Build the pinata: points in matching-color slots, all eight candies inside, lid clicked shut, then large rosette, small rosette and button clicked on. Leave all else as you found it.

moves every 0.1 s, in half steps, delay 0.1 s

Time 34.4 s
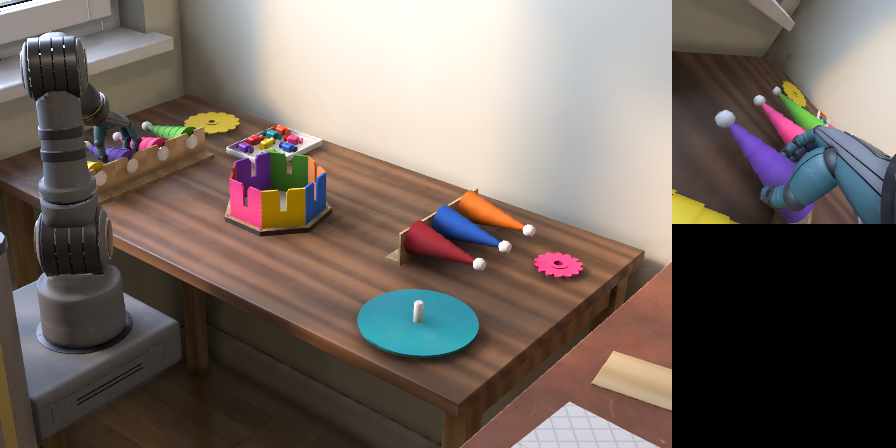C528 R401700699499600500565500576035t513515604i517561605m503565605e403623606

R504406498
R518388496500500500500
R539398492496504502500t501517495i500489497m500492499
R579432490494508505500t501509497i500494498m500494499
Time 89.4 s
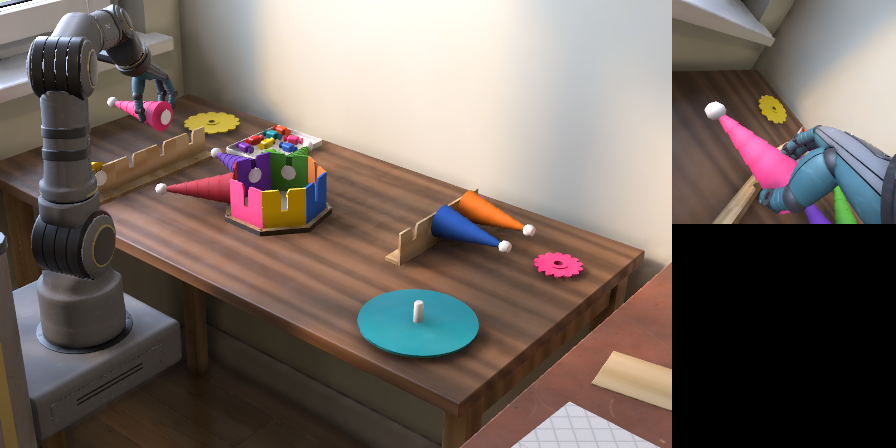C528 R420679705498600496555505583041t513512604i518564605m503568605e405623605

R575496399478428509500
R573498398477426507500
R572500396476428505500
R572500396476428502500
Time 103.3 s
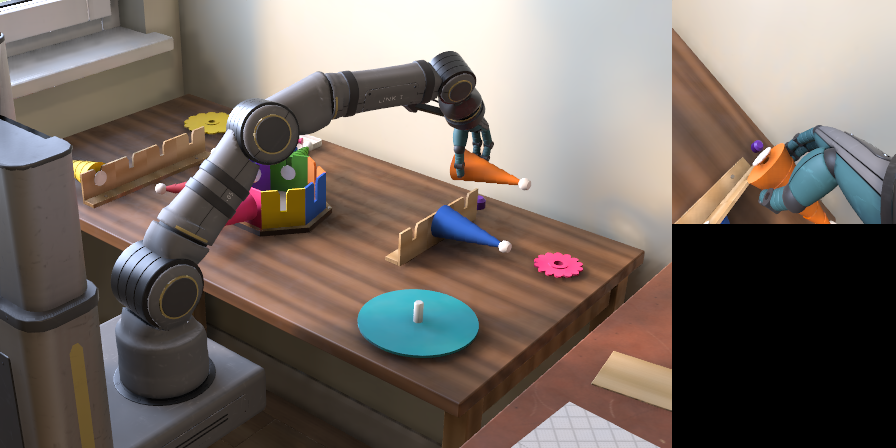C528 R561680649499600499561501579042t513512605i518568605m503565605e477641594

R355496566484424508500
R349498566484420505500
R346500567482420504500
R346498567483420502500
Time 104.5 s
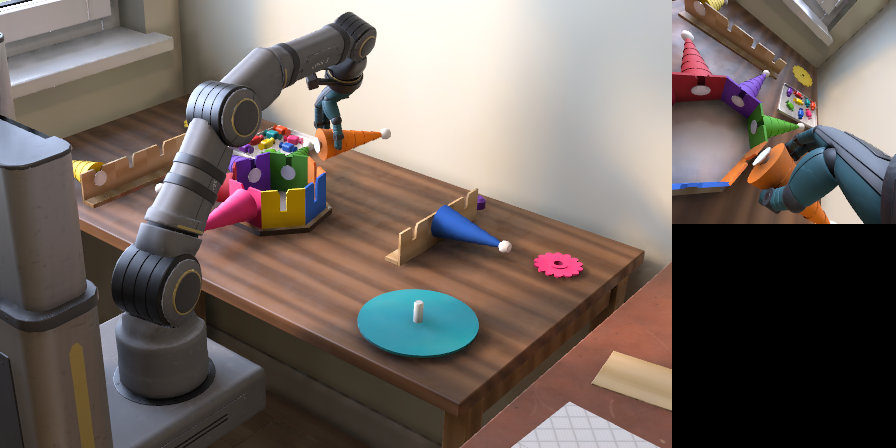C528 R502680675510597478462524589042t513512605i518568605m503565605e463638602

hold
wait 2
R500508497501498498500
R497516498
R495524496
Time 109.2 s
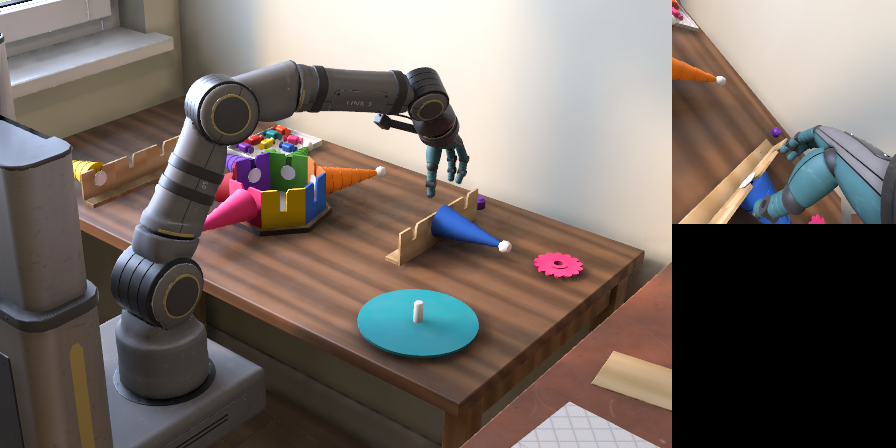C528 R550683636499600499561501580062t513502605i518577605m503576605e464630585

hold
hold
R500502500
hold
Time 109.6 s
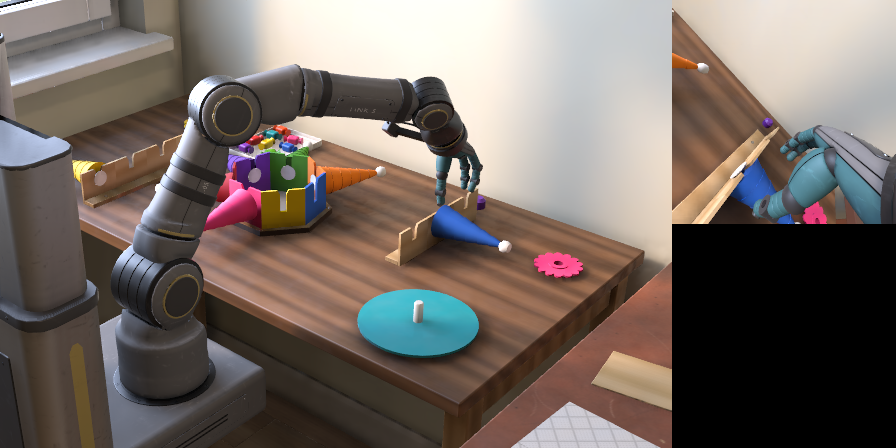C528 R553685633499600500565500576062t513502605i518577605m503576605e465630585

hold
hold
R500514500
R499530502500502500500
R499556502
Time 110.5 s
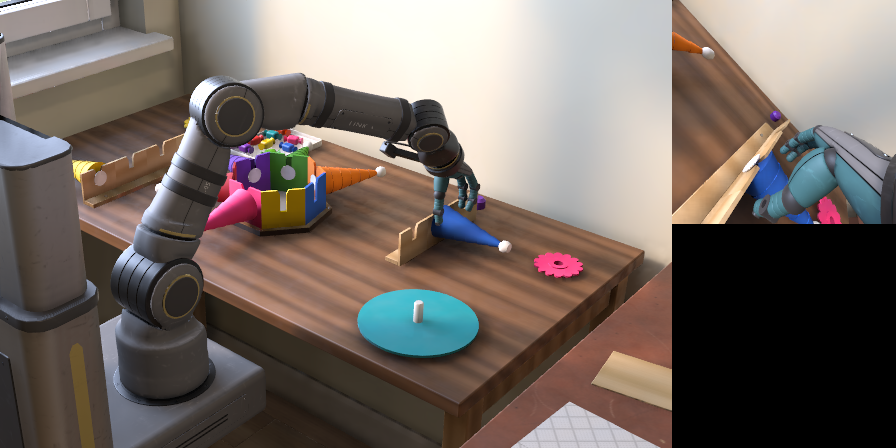C528 R553695633500600500566500575059t513503605i518575605m503574605e466631586

Rt500504500i500496500m500495500
Ri500495500m500495500
Rt500503500i500495500m500495500
Rt500504500i500495500m500495500
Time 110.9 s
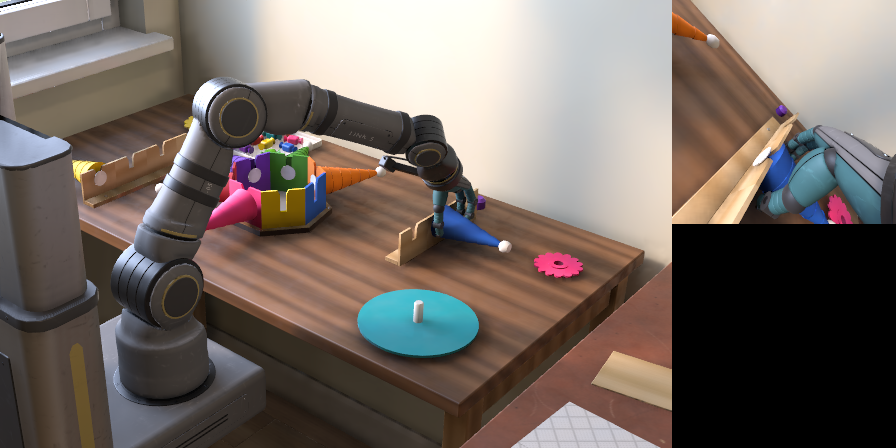C528 R553700634501600500566500575050t513507605i518571605m503569605e467632586

Ri499500500m500495500
Ri500498500m500499500
Rt500511499i500492499m500497499
Rt501519497i500487498m501495498
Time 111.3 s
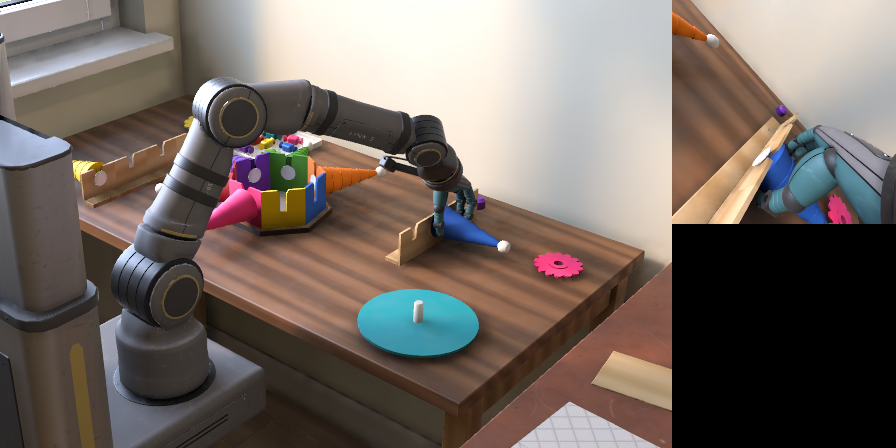C528 R553700634501600500566500575046t513509605i517569606m503565606e467632586

Rt501520497i500486498m501493498
Rt501521496i500485497m500491498
hold
Rt502521496
hold
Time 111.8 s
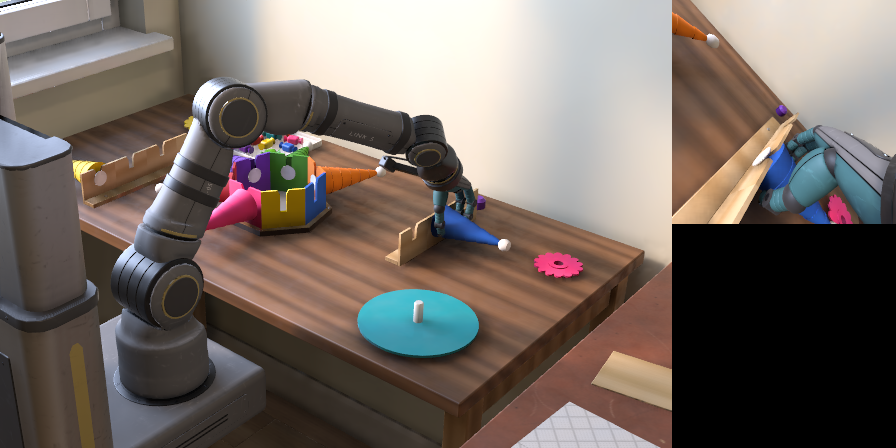C528 R553700634501600500566500575041t512511604i518566605m503564605e467632586

hold
R500490500
R501478498
R501466498
R501460498
R500454500
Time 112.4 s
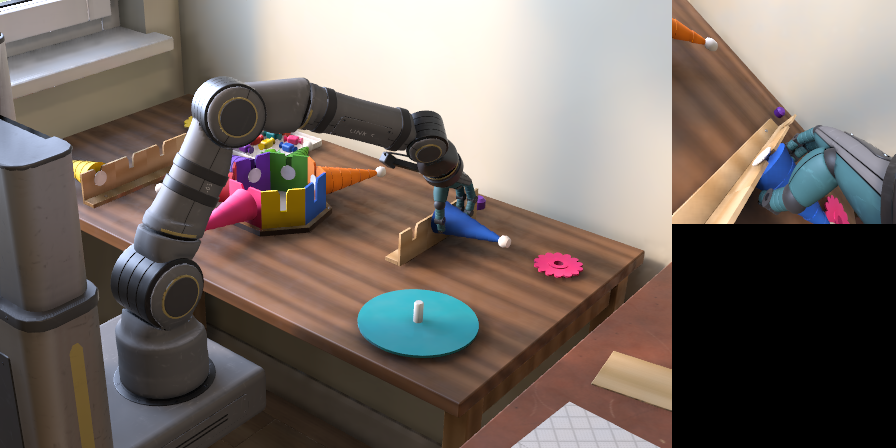C528 R553697633501600500566500575041t513511605i518566605m503564605e466631586

R500448500
R496432502
R486416505499498502500
R458422516495494504500
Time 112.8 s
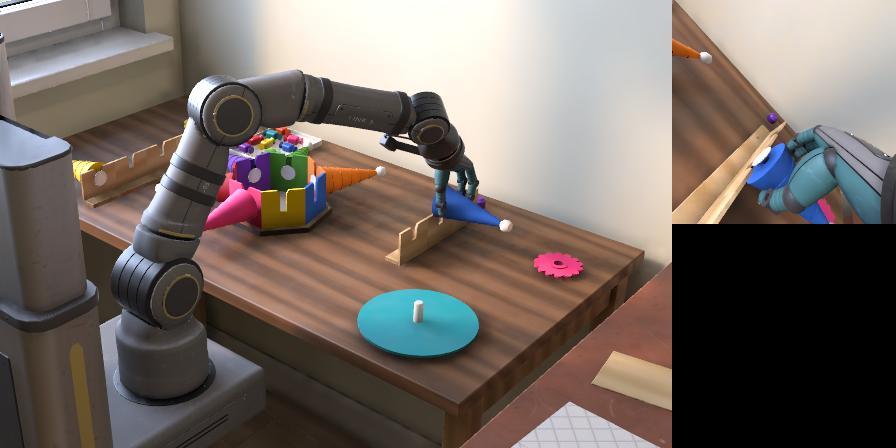C528 R553689633500600500566500575041t513511605i518566605m503563605e465630585

R427442527492490507500
R390468542487486510500
R364484550485482514500
R349494556482480514500
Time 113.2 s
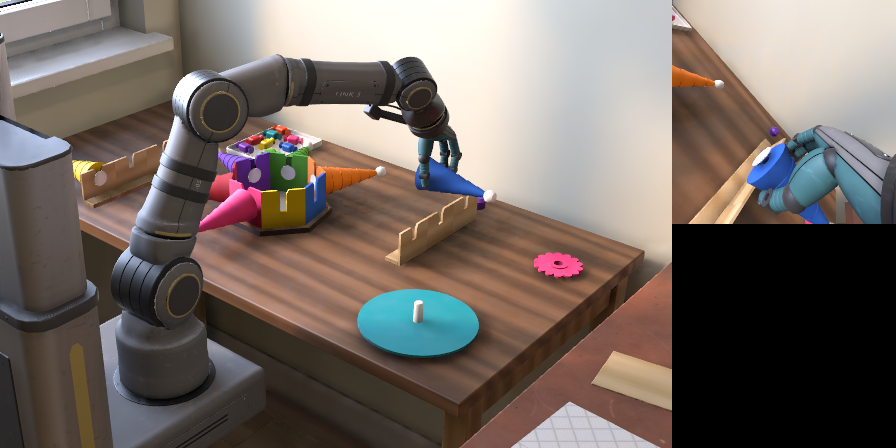C528 R543679637498600496563504578041t513511605i518566605m503563605e459628583

R344498557482478514500
R349500556483480512500
R359502551483480512500
R389510541486484509500
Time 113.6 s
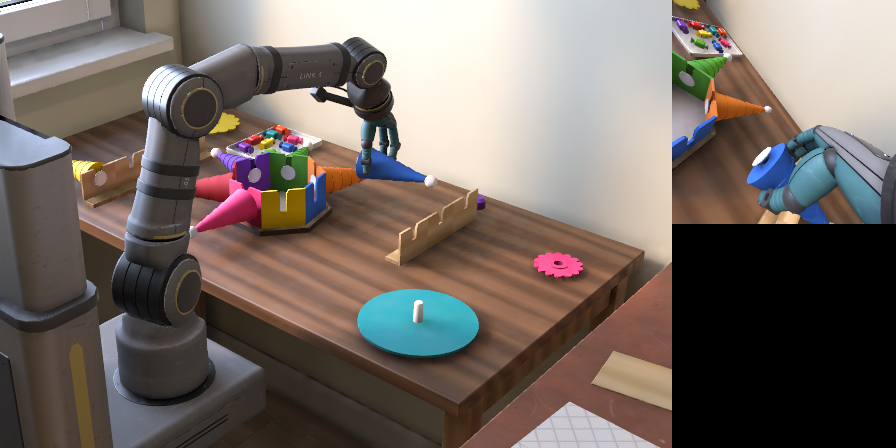C528 R518678646492599486553516583041t513511605i518566605m503563605e451625578

R420516530490488507500
R455518516
R480514507
hold
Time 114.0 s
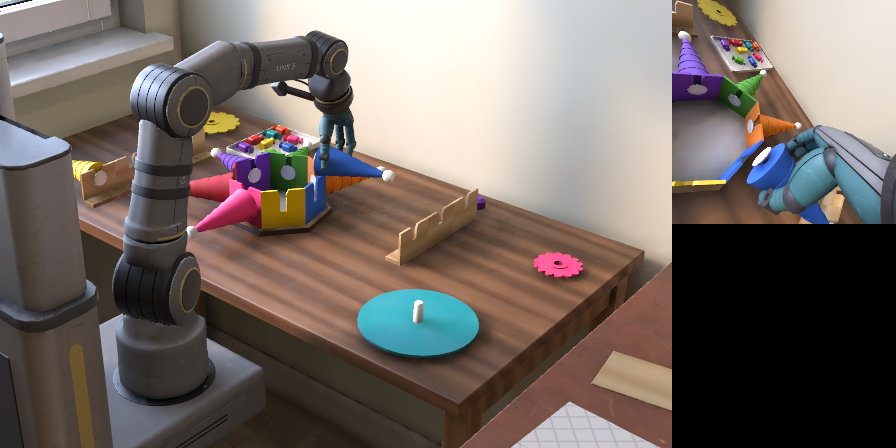C528 R503679651489597479546523586041t513511605i518566605m503563605e448624577

hold
hold
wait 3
R502508504498498499500
R501518506498498496500
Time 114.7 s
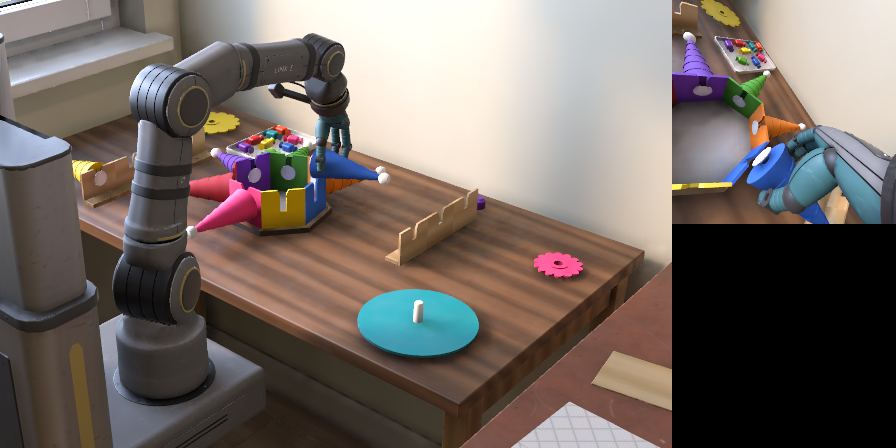C528 R501681652489597479545524586041t513511605i518566605m503563605e448624577

R500526507
R495528506498498496500
R496530505
R498530503
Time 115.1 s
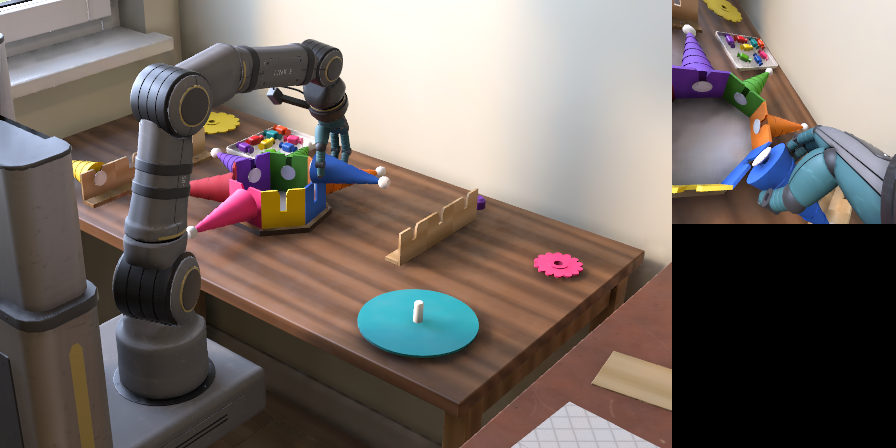C528 R501684653491597478545524586041t513511605i518566605m503563605e448624578

R500534500
R500536500
R501544498
R501552498
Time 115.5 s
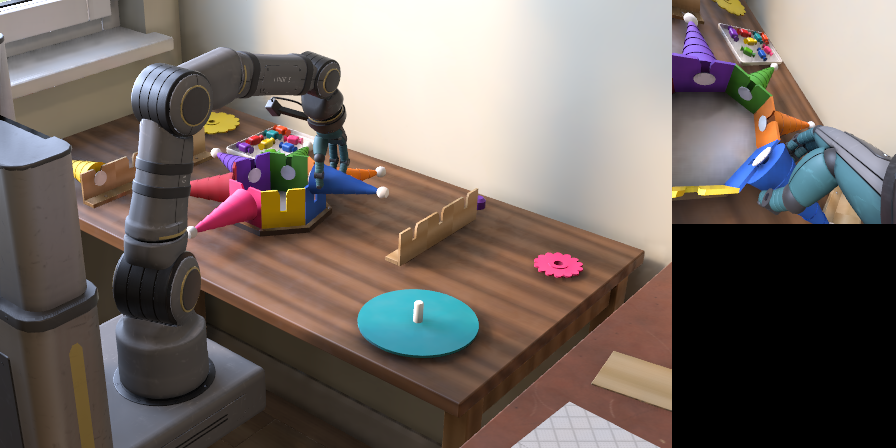C528 R501689653491597477544524586041t513511605i518566605m503563605e449624579

R503550500
R503540500
R502524501
hold
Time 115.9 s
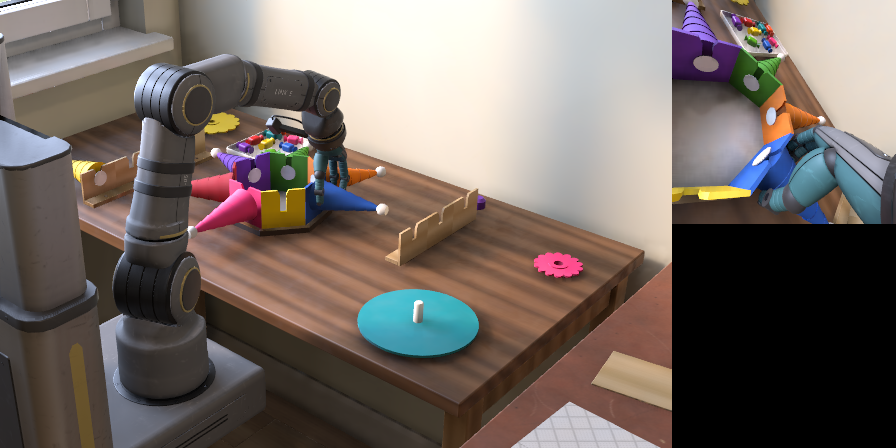C528 R501697653491597477544524586041t513511605i518566605m503563605e449625580

hold
hold
Rt501516498i499490499m501494499
Rt500506500i500496500m500498500
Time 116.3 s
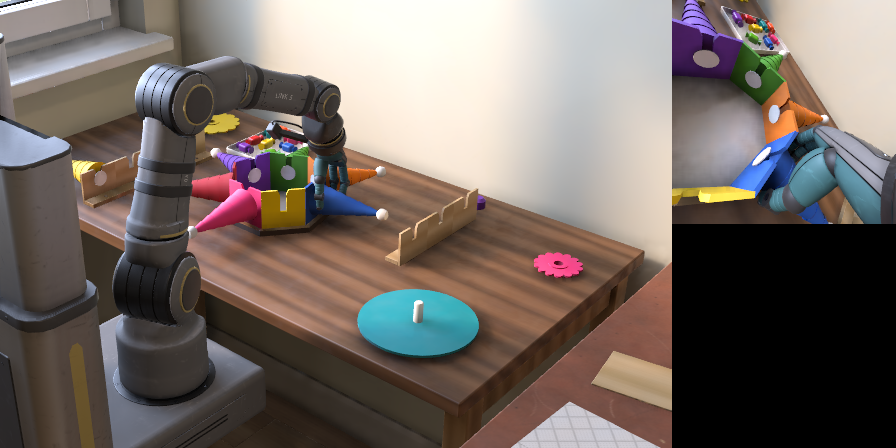C528 R501699653491597477544524586041t513511605i518566605m503563605e449625581

R500498500t500499500i500501500m500501500
Rt500499500i500501500
Rt500499500i500502500m500502500
Rt500499500i500502500m500502500
Rt500495500i500505500m500507500
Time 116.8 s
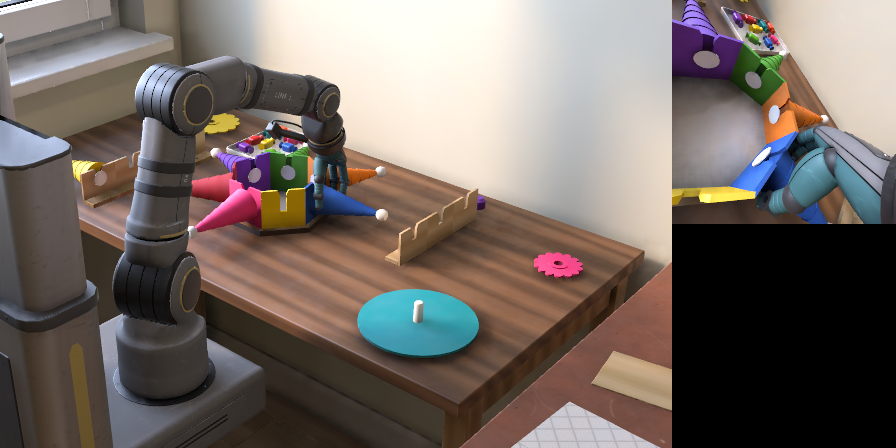C528 R501699653491597477544524586046t513508605i518568605m503565605e449625581

Rt500492500i500508500m500511500
R502492501t500494500m500509500
R504478505t500498500
R504452508
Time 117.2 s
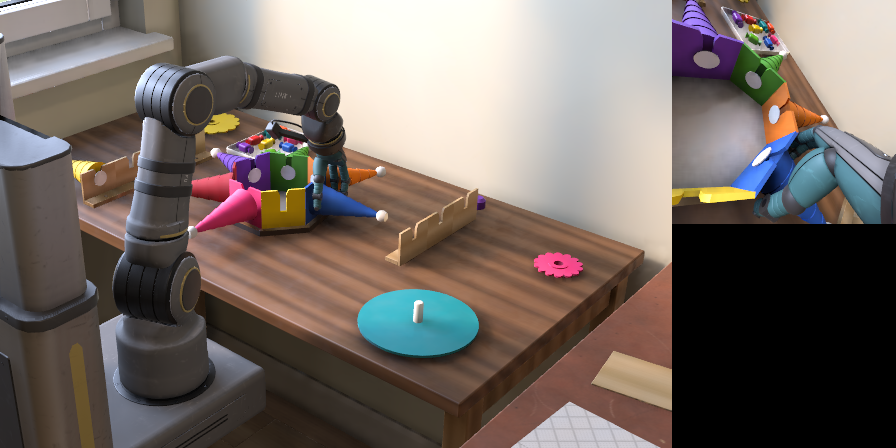C528 R501698653491597477544524586061t513502605i518575605m503575605e449625581

R504422511
R490408510500502500500
R465412513501502498500
R428436518504504498500
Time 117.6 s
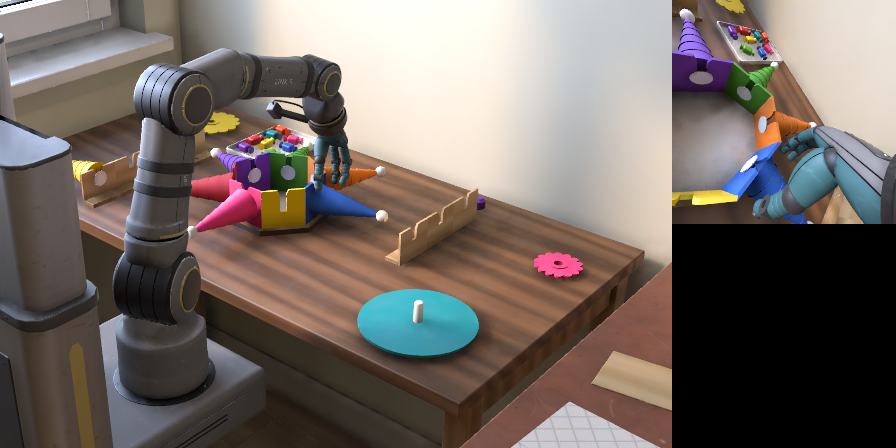C528 R501688655492597477545524586062t513502605i518577605m503576605e449625580

R392464526507506498500
R365486533507510498500
R349498536510510497500
R343502539510510497500
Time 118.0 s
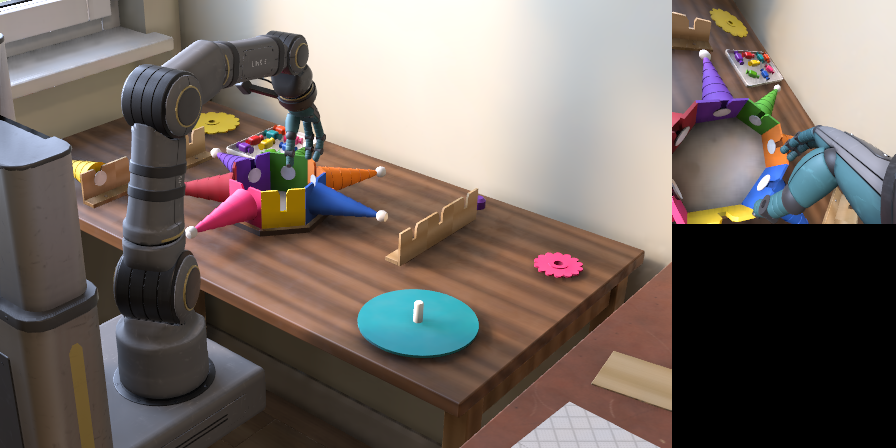C528 R490680658492598480547521586062t513502605i518577605m503576605e445623574

R341502538510510497500
R341502538510510497500
R341502538510510497500
R341502538510510497500
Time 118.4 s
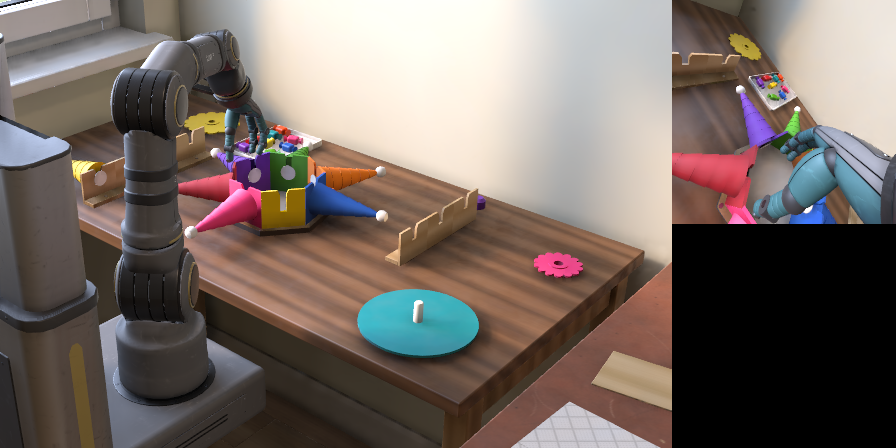C528 R461681665494599486553515583062t513502605i518577605m503576605e442623571

R343502539510510497500
R343502539508510496500
R343502539509510494500
R341502538511510496500e455520566
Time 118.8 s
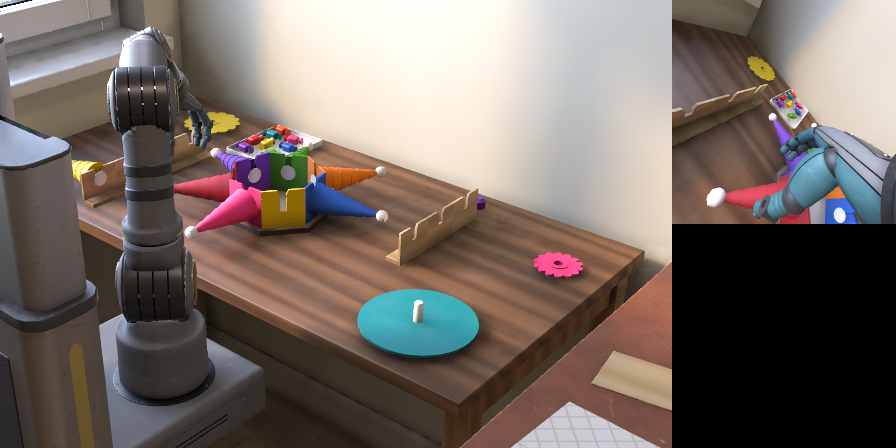C528 R435681672496599491558510581062t513502605i518577605m503576605e439623576

R341504538511510496500e443526572
R345506536510510497500
R353510534508510496500
R381516528507508498500
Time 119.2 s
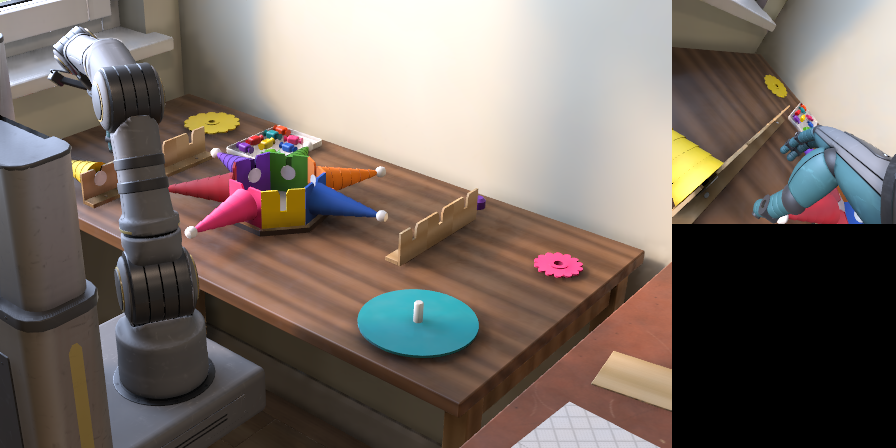C528 R409682678498600496563504578062t513502605i518577605m503576605e431627588

R416524519
R454526511504502498500
R479520504503500500500
R495512504
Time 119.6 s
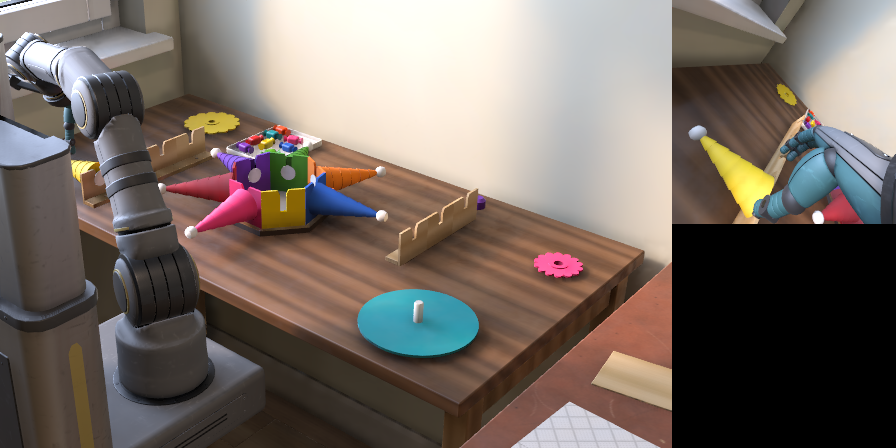C528 R392685682500600499566501575062t513502605i518577605m503576605e422633597

hold
hold
hold
hold
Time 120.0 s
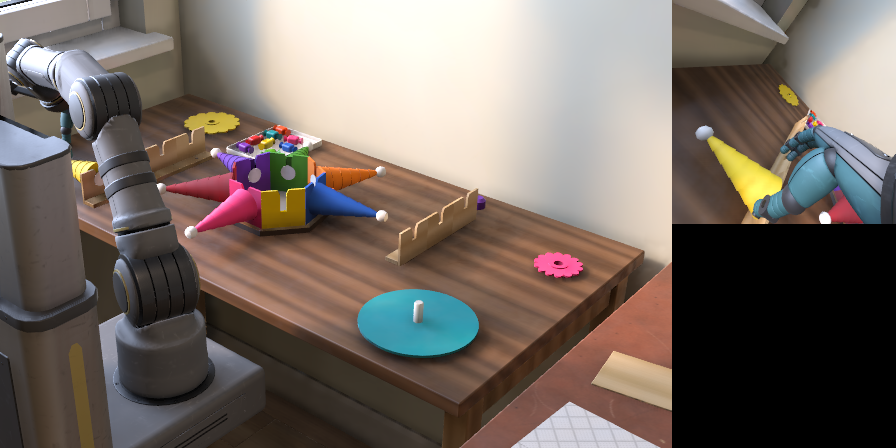C528 R392687683500600500566500575062t513502605i518577605m503576605e422634597

hold
hold
hold
R504498498
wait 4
R503510500
R501526498
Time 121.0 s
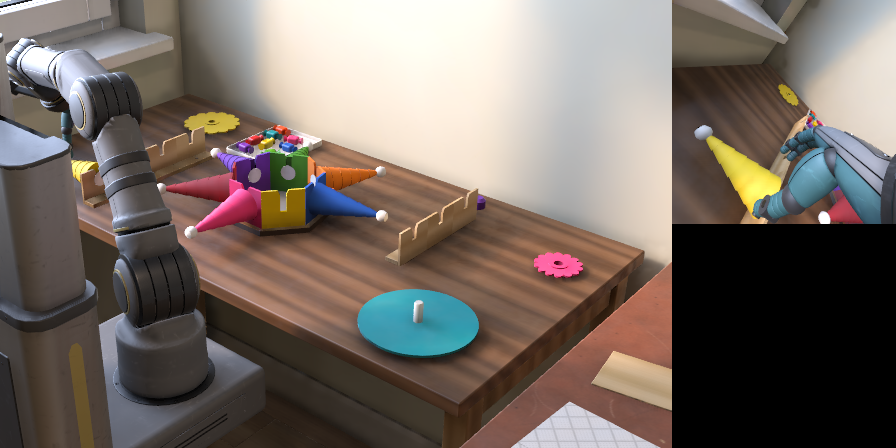C528 R392687683500600500566500575062t513502605i518577605m503576605e422634597

R502548497
R502562497t500502500i500497500m500497500
R502560497t500504500i500494500m500495500
R501550498
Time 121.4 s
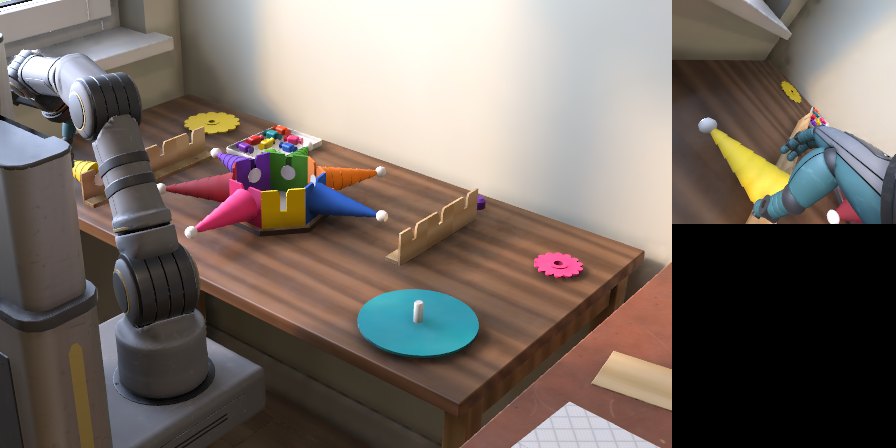C528 R392693682500600500566500575061t513502605i518576605m503576605e422634597

R503530500t500504500i500495500m500495500
Rt500504500i500495500m500495500
Ri500495500m500495500
Rt500504500i500495500m500498500
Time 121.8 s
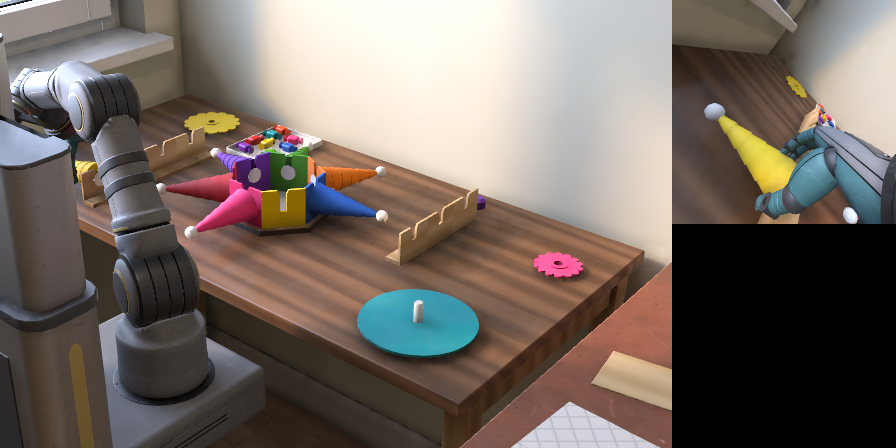C528 R392699682500600500566500575052t513506605i518570605m503571605e421635598

Rt500504500i500495500m500501500
Rt500499500i500495500m500501500
Rt500504500i499498500m500497500
Rt501512499i499493499m500494499
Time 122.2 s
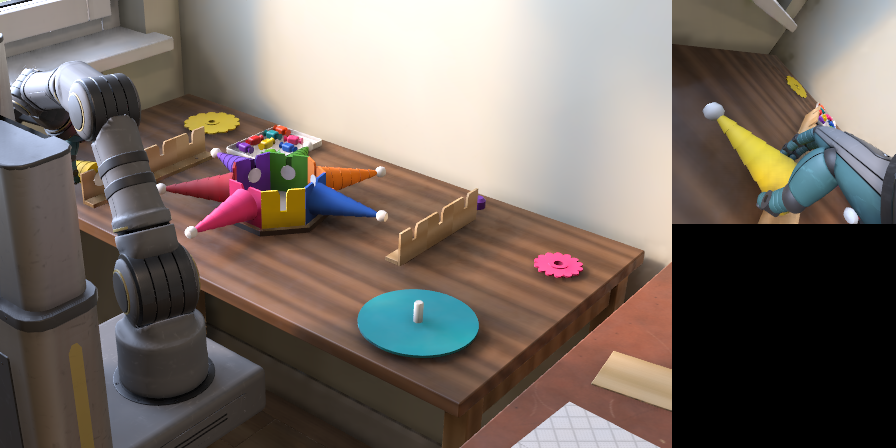C528 R392700682500600500566500575046t513509605i518565605m503569605e421635598

Rt501521497i499489498m500492499
Rt501521496i500487497m500493498
Rt501521496i500485497m501491498
Rt501521496m501490498
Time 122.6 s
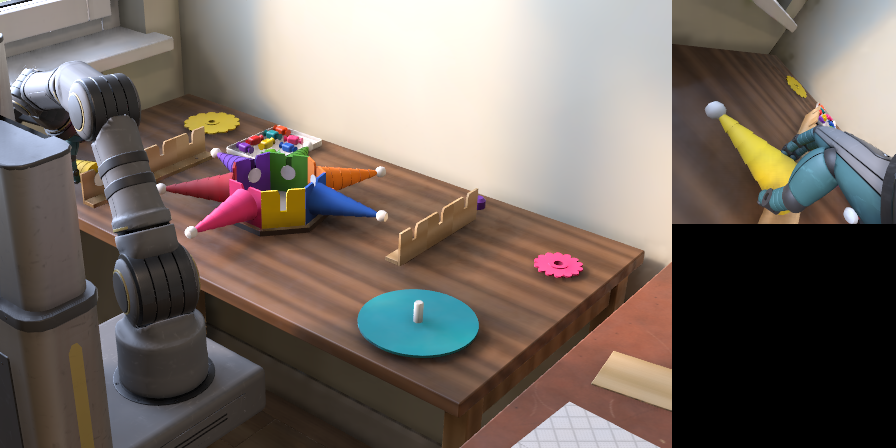C528 R392700682500600500566500575042t513511605i518564605m503568605e421635598

hold
hold
R500490500
R500480500
R500468500
